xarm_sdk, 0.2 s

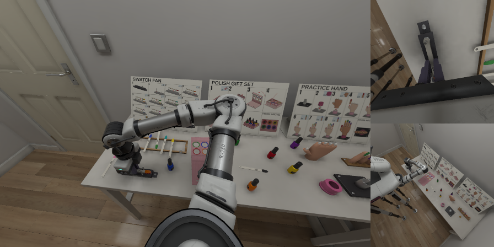R 483 270 34, 0 0 -100, 100 4 0, 9. Base. Camera 253 13 545, 73 11 -67, 15 -99 0
arm.set_servo_cartesian([483.3, 269.7, 33.9, -180.0, 0.2, 92.5])
arm.set_gripper_position(70)
base.move(0.0, 0.0, 0.0)

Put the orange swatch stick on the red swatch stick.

arm.set_servo_cartesian([483.3, 269.7, 30.9, -180.0, 0.2, 92.5])
arm.set_gripper_position(1)
base.move(-0.2, -0.1, 0.0)
